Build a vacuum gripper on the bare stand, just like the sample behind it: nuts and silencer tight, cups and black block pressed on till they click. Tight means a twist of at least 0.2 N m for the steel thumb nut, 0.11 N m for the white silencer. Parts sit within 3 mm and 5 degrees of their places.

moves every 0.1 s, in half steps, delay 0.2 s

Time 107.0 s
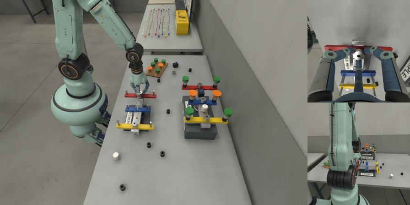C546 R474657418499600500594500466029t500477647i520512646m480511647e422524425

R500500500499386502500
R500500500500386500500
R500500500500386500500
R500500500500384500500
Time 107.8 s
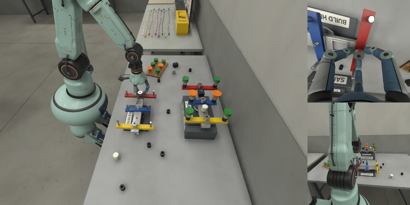C546 R474657418500600500516500599029t500477647i520512646m480511647e421524425

R500500500499386502500
R500500500498384499500
R500500500498390499500t500506499i496497500m505498499
R498500499500430500500m505498499
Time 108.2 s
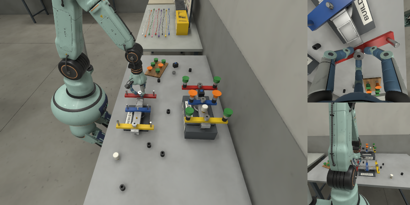C546 R474657418500600500443500582029t500477647i520512646m480511647e422524425

R500500500500472500500t500506500m505498500
R500500500500492500500t500499500m500501500
Rt500503498i495497497m505497497
Rt500507496i491494495m510495495
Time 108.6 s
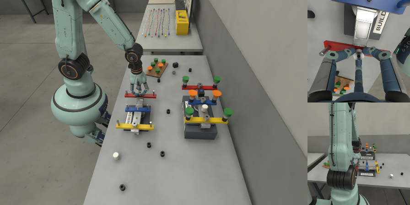C546 R474657418501600500409500540023t500481647i517510647m482510647e421524425

Ri492495496m509495496
R500500500500508500500t500507497
R500498500500550500500
R500498500500594500500m507494496
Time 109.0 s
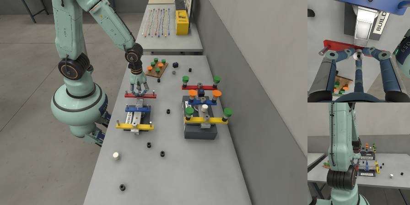C546 R474657418501600500409500542021t500482646i516510646m484510646e421524425

R499500502500612500500t500507497i492495496m508493496
R499500502500614500500t500508496i491494495m509493495
R500498500500614500500t500510496i489494495m510492495
R500498500502614501500m511492494
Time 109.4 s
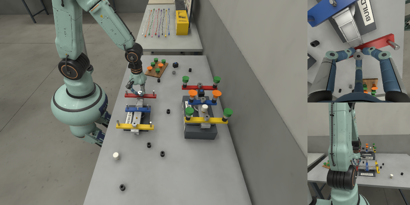C546 R474657418501600499465501594021t500482646i516509646m484510646e421524425

R500500500503616500500
R500500500501616498500
R499498502500614500500
R499498502500614500500
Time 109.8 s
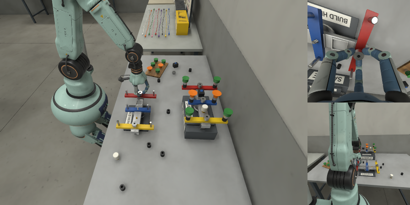C546 R474657418501600500550500586021t500482646i516509646m484510646e421524425

R500500500502616501500
R500500500502616501500
R502498501500616500500
R502498501500614500500
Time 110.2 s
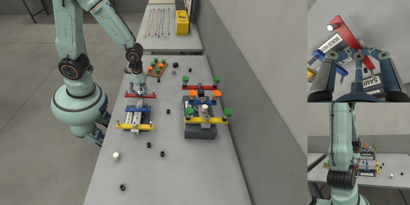C546 R474657418499600499599501516020t500482646i516509646m484510646e422525425

R500500500501616498500
R500500500501616498500m510491494
R500498500500614500500
R500500500500616500500
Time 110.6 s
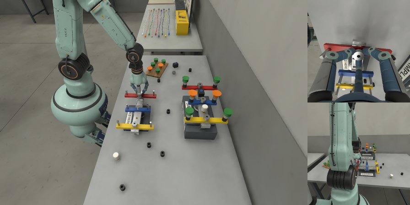C546 R474657418499600500576500435020t500482646i515509646m484510646e422525425

R500500500500616500500
R500498500500616500500
R500500500500616500500
R500500500501616498500
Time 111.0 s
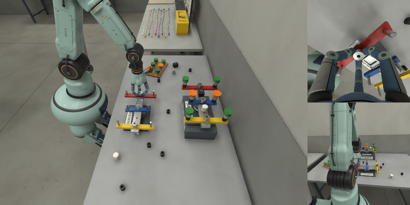C546 R474657418499600500508500400021t500482646i515510646m484509646e422525425

R500498500501616498500
R500500500500616500500i490492494m510491494
R500500500500614500500
R500498500500606500500t500507497i492494496m508493496
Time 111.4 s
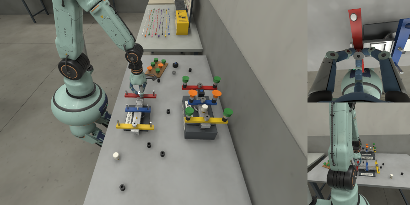C546 R474657418500600501428501431021t500482646i515509646m484509646e422525425

R500498500500572500500t500503499i497498499m503498499
R500500500500528500500t500499500i501501500m499501500
Rt500497500i502502500m497501500
R500500500
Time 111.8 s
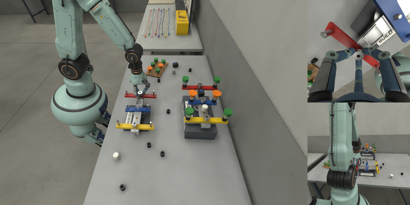C546 R474657418501600500401501488023t500481647i517510647m483510647e422524425

R500500500500500500500i501501500
Rt500499500m500500499
R500500500500492500500t500499500i501500500m500501500
R500500500500454500500i501500500
R500500500500414500500i501500500
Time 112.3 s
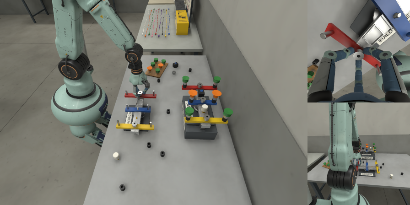C546 R474657418501600500401501488027t500478647i518511646m481511646e422524425

R500500500500396500500
R500500500500392500500
R500500500500390500500i501500500
R502500501500392500500
